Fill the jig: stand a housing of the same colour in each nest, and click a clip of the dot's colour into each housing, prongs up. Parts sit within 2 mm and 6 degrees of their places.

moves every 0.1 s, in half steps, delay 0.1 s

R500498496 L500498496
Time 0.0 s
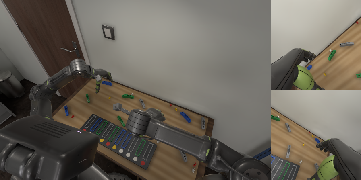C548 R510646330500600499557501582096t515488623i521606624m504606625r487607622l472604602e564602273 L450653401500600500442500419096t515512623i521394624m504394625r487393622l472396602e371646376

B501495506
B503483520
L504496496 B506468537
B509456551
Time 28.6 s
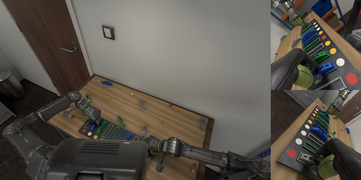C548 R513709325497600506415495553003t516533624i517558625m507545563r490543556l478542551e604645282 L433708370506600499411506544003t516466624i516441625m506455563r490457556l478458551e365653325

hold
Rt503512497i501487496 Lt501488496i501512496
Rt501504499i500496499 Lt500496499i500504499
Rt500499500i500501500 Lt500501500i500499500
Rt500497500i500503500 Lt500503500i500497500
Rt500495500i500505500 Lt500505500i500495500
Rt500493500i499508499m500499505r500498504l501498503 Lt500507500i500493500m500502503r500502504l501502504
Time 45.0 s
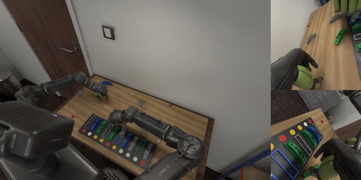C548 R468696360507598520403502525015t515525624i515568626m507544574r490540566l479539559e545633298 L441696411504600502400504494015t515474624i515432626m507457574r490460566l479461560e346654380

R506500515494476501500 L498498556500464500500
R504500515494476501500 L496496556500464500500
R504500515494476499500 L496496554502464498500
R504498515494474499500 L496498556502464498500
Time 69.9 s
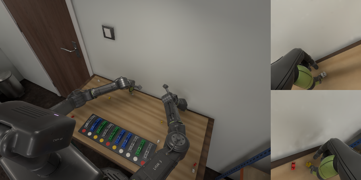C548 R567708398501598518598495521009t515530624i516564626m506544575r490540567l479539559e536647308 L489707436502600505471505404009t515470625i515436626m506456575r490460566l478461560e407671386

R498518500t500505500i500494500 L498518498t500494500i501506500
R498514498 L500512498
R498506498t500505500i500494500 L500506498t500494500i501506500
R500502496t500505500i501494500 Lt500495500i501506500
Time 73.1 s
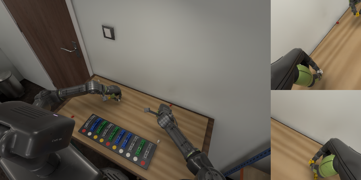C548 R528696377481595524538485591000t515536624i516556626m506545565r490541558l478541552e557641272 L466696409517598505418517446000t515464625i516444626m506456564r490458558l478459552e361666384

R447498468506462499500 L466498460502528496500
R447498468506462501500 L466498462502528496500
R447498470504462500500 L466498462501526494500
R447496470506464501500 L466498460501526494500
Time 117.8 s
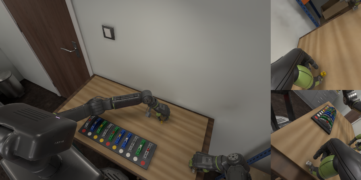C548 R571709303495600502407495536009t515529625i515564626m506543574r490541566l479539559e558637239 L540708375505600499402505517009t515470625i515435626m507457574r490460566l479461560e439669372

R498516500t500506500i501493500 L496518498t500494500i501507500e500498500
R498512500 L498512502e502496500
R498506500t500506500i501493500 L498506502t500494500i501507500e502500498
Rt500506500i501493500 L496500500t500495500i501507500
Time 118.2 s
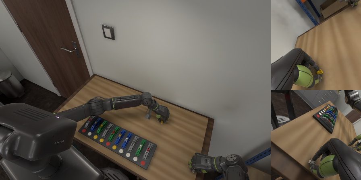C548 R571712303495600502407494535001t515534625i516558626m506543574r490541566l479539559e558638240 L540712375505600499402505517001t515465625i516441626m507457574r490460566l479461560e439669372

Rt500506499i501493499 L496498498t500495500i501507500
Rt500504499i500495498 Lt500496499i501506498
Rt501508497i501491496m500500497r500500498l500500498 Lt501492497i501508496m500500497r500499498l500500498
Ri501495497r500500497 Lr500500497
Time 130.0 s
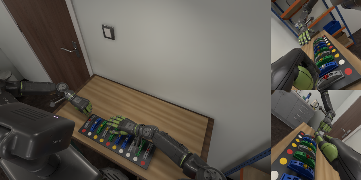C548 R474696346467593517418463543018t558599578i523630610m504635616r483636606l460616592e557640273 L421695376533593482418538543000t521455581i517452625m506456574r490460566l478461560e329626366

Rt474457504i497429508m502423458r507410463l516426481
Rt471463495i500458497m503464458r505444449l514443462
Rt480476493i500485497r502484464l509479464
Rt490488498i500498500m500498493l504497485
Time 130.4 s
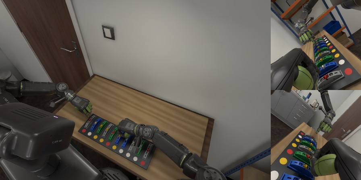C548 R474696346467593517418463543000t530553584i517551625m506544582r490541574l476539571e557640273 L421695376533593482418538543000t521455581i517452625m506456574r490460566l478461560e329626366

Rt495497497r500500495l501500494
R500506498t497498498i500498499m500500495l500500496 L500504496
R498520498t498498499i500497499e497506508 L502518496
R498530498t499498500 L502526498500498500500
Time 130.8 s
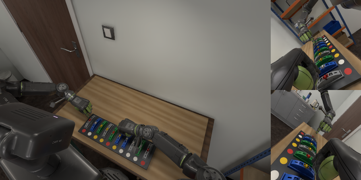C548 R474697346467593517418463543000t522546580i517549625m506543576r490540567l478539560e557640273 L421696376533593482418537543000t521455581i517452625m506456574r490460566l478461560e329626366

R500526498 L500526498
R500522498500498500500 L500522496
R500518498 L500518496
R500516496 L500516498
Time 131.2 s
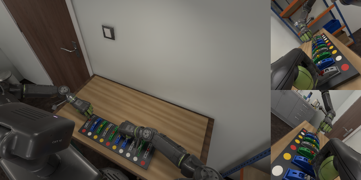C548 R473703346467593517418463543000t521544580i517547624m506543574r490540566l477539560e556644274 L421702376533593482418538543000t521455581i517452625m506456574r490460566l478461560e329630367

R502520496 L500516498
R502526496500500498500 L498522498
R502532496i500501501 L498528500
R500534498 L500530500
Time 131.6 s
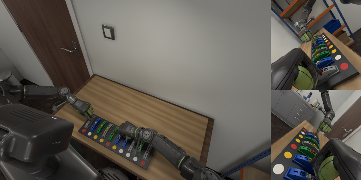C548 R474704346466592519418461542000t521544581i517548625m506543574r490540566l477539560e556646274 L421703376534592483418538542000t521455581i517451625m506456574r490460566l478461560e330632367

hold
R498528500i500499500 L500524500i500502500
R498514500i500501500 L500510498
R498500498i500500501 L502496498
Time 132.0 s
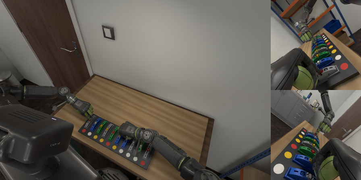C548 R474703346466592519418461542000t521544581i517550625m506543574r490540566l477539560e556646273 L421703376534592482418539542000t521455581i517451625m506456574r490460566l478461560e330633368

R502486496 L507484495i501503499
R515478490e506480487 L517476488502500500500
R539478478500502500500i500497499e511488459 L537478478i500501500
R548488471i500499500e510500449 L548488471i500499500
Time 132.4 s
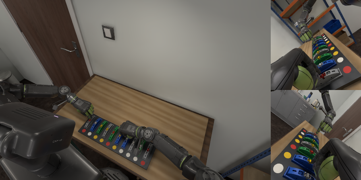C548 R476701345467593517417463543000t521544581i517549625m506543574r490540566l477539560e557643272 L424700375533593483418538543000t521455581i518454624m506456574r490460566l478461560e329631367

R541498475 L541494477
R526502485 L526498485i500499500
R511500493 L511500493
Li499498501
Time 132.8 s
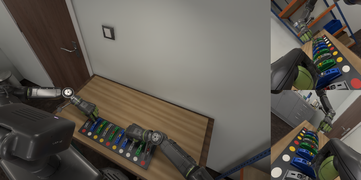C548 R484700341467593518418462543000t521544581i517548625m506543574r490540566l477539560e558644263 L432699371533593483418537543000t521456581i518454624m506456574r490460566l478461560e331639369

hold
hold
hold
R500506498 L500506498500502500500
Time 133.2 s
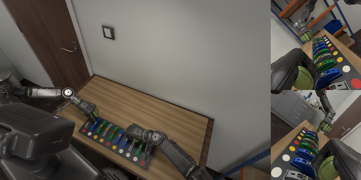C548 R484700341467593517418462543000t521544581i517548625m506543574r490540566l477539560e558644262 L432700371533593483418538543000t521456581i517452624m506456574r490460566l478461560e331639369

R500514500 L500514500
R500516500500498500500 L500518500500502500500
R502516498 L498518498
R502518496 L498518496
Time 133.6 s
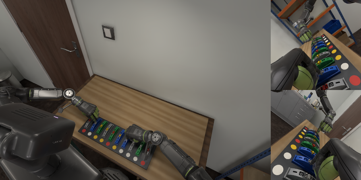C548 R484703341466593517418462542000t521544581i517548625m506543574r490540566l477539560e558646263 L432703371533593482418538544000t521456581i517452625m506456574r490460566l478461560e331642369

R502524496 L498522498
R502530498 L498526498
R502534498498500498500i500498499 L498532498
hold
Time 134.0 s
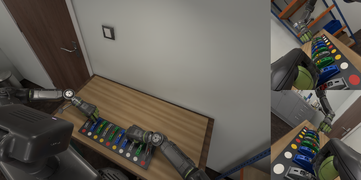C548 R484703341466592518418461542000t521544581i517550625m506543574r490540566l477539560e558648262 L432703371535592483419539544000t521456581i517452625m506456574r490460566l478461560e331643369

R500532500
R500520500i501495499 L500518498
R500504500e501488506 L502504496
R502490498i501495498e502480504 L505490494
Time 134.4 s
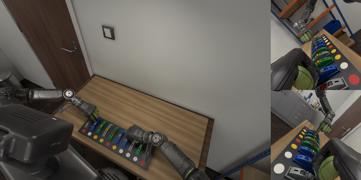C548 R484703341466592518418461542000t521544581i517550625m506543574r490540566l477539560e558648262 L431703371534592482419538544000t521456581i517452625m506456574r490460566l478461560e331643369

R509480493 L511478491
R528478481i500499500 L530476481
R545486473500502500500i500502501 L546484471502498500500
R543496475500502500500 L543492475
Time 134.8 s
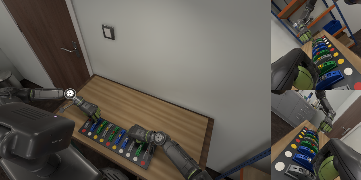C548 R488700338467593517418463543000t521544581i517547624m506543574r490540566l477539560e559645259 L436700369533593482418538544000t521456581i517452624m506456574r490460566l478461560e332644370

R532500482 L532498482
R517500490 L517502490
hold
hold
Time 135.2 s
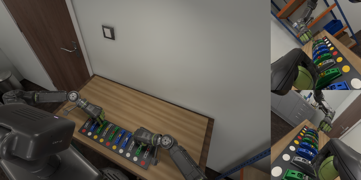C548 R494700335467593518418462543000t521544580i518546624m506543574r490540566l477539560e559645252 L442700365533593483418537543000t521456581i517452625m506456574r490460566l478461560e335651371

L498498500
hold
hold
R498500500
hold
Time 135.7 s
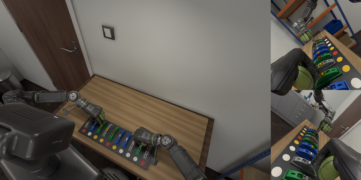C548 R494700335467593518418462543000t521544580i518546624m506543574r490540566l477539560e559645252 L442700365533593483418537543000t521456581i517452624m506456574r490460566l478461560e335651371

hold
hold
R498504498 L500506498
R498510498 L500514498
R498516498 L498516498
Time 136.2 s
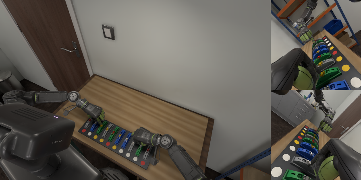C548 R494701336467593518418462543000t521544580i518546624m506543574r490540566l477539560e559645252 L442701365533593483418537543000t521456581i517452625m506456574r490460566l478461560e335652371

R500518498 L498516498
R500518498e499504506 L500518498
R502522498i499502501 L498522498e504506502
R502528500 L498528498
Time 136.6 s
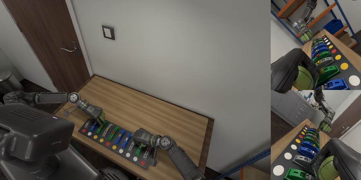C548 R494703335466592518418462543000t521544580i518546624m506543574r490540566l477539560e559646253 L442703365534592483418538543000t521456581i517452624m506456574r490460566l478461560e336653371

R502534500i499502501 L498532500
Ri499503501 L500532500
R502530502 L500530498
R500518504i499503501 L500518498
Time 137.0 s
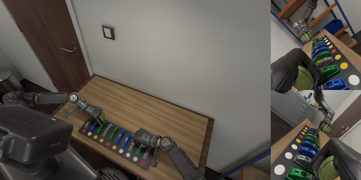C548 R494703335466592519418461543000t521544580i517547624m506543574r490540566l477539560e558647253 L442703365535592483418539543000t521456581i517452625m506456574r490460566l478461560e336653371

R500504504 L502504498
R502490500 L504490496
R509480495 L511478491i500501500
R528478483i499500500 L528476481
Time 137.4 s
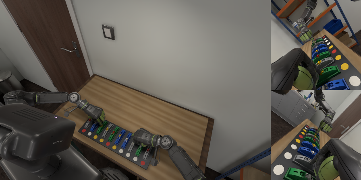C548 R494702335467593517418462543000t521544580i517549625m506543574r490540566l477539560e559646252 L442702365533593483418537543000t521456581i517452624m506456574r490460566l478461560e336653372

R545486473i500499500e500484462 L543486473
R545494475i500498499e500486468 L543494475i500499500
R532498484e499496478 L532498482
R515502492 L515500492
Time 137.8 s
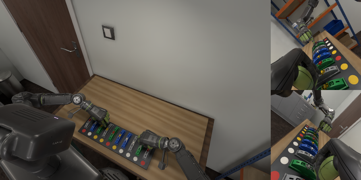C548 R503700331467593518418462543000t521544580i517548624m506543574r490540566l477539560e559644246 L451699360533593483418537543000t521456581i517454624m506456574r490460566l478461560e341659374

R504500496
hold
Li500498501
L500498498
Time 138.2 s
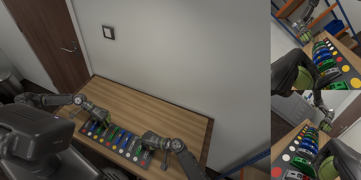C548 R504700330467593518418462543000t521544580i517548624m506543574r490540566l477539560e558644244 L452700360533593483418537543000t521456581i518454624m506456574r490460566l478461560e343661375

hold
R498502498 L500502498
R498510500500502500500 L498510498500498500500
R498516500 L498516498
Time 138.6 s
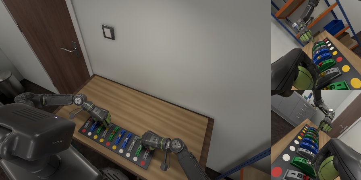C548 R504701330467593518418462543000t521544580i517548624m506543574r490540566l477539560e558644244 L452700360533593483418537543000t521456581i518452625m506456574r490460566l478461560e343661375

R498516498 L498518498
R498516498 L498518498
R500520498i499503501 L498518500
R500528498 L498526500i499500500
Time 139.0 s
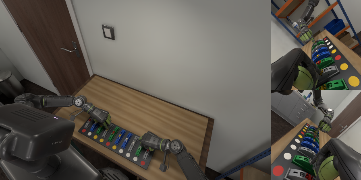C548 R504703330466592518419462544000t521544580i517548624m506543574r490540566l477539560e558645245 L452703360534593483418538542000t521456581i518451625m506456574r490460566l478461560e343662374

R502532498498500498500 L498530500
R500534500 L500532502
R500534500 Li500502499
R500526500 L500524500
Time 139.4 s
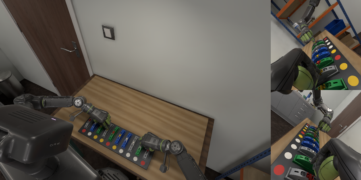C548 R504703330466592519419461544000t521544580i517549625m506543574r490540566l477539560e558646244 L452703360535592483418539542000t521456581i517451625m506456574r490460566l478461560e342662374

R498512502i500501500 L500510500
R500498502 L504496500i500501500
R502484498 L506482497i499500500
R517476490i501496499 L519476488i500501500
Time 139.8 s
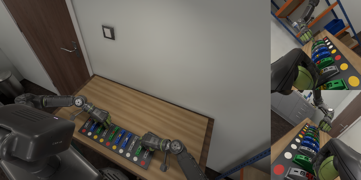C548 R504703330467593518418462544000t521544580i517550625m506543574r490540566l477539560e558646244 L452702360533593483417538542000t521456581i517451625m506456574r490460566l478461560e343662374

R537480476i500498500 L537480478
R545490473i500498500e497488471 L545490475500502500500e544528519
R539498478500498500500 L539498478
R524502487 L524500487
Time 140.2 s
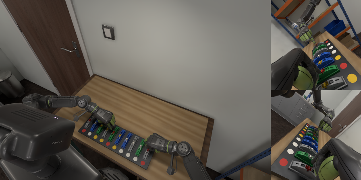C548 R512699326467593518418463544000t521544580i517548625m506543574r490540566l477539560e558643239 L460699356533593483418537543000t521456581i517452625m506456574r490460566l478461560e349666377

hold
R500498498
hold
hold
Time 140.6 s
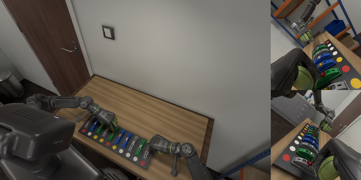C548 R514700325467593518418463543000t521544580i517548624m506543574r490540566l477539560e557643238 L462700354533593482418537543000t521456581i517452625m506456574r490460566l478461560e353668378

hold
R498506502 L498508498
R496512502 L498514498
R496516500 L498518500
R498518500 L498518500
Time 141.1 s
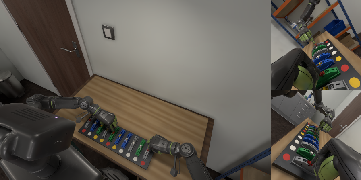C548 R514701325467593517418463543000t521544580i517548624m506543574r490540566l477539560e557644238 L462701354533593482418537543000t521456581i517452625m506456574r490460566l478461560e352669378

R500518498 L498516498
R500524498 L498522500
R500530498 L498528500
R500532500 L498532500
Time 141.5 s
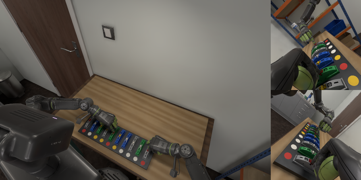C548 R514703325467592518418462543000t521544580i517548625m506543574r490540566l477539560e557645239 L462703354534592483418538543000t521456581i517452625m506456574r490460566l478461560e352670377

R500534500
R500530500 L500530500
R500518500 L502516500
R498504502 L502502500i500502499
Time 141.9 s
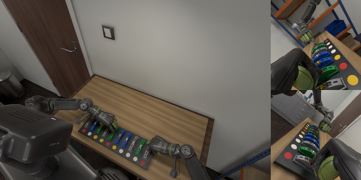C548 R514703325466592519418461543000t521544580i517548625m506543574r490540566l477539560e557645239 L462703354535592483419539543000t521456581i517451625m506456574r490460566l478461560e352670377

R498486502 L502486500
R498470500 L498470500i500502499
R500458498e501480492 L479458508i500501500
R503456494e501476494 L456458519i500501500
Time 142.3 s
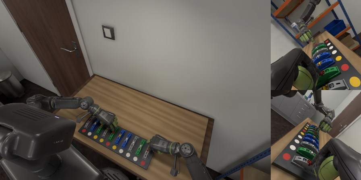C548 R514700326467593517418463543000t521544580i517548624m506543574r490540566l477539560e557644238 L462700355533593482418537543000t521456581i517453624m506456574r490460566l478461560e352669378

R507460493 L434460531i500499500
R509462491 L417464543
R511464491 L408468546
R513468491 L408468546
